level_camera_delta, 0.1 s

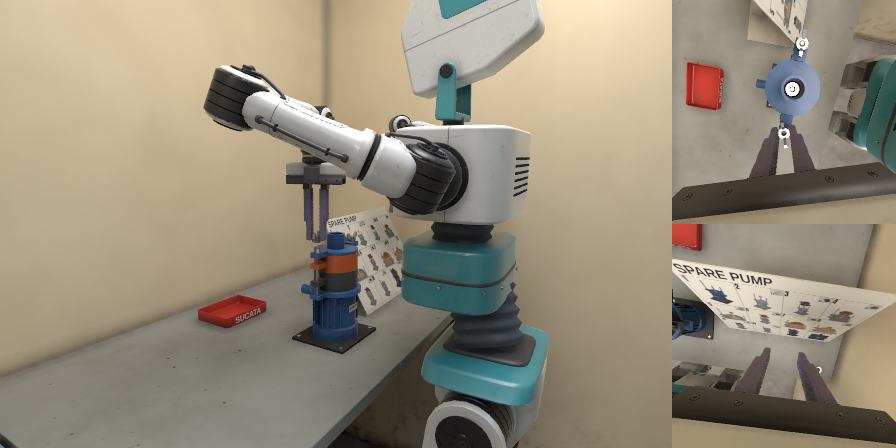R 198 167 1362, 0 100 0, 52 0 85, 50. L -44 183 973, 0 100 0, 97 0 -24, 20. Base. Camera 457, 0 16 99, 100 -1 0

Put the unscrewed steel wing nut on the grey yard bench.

R500500500500500500500 L498477493500501500480 B500500500
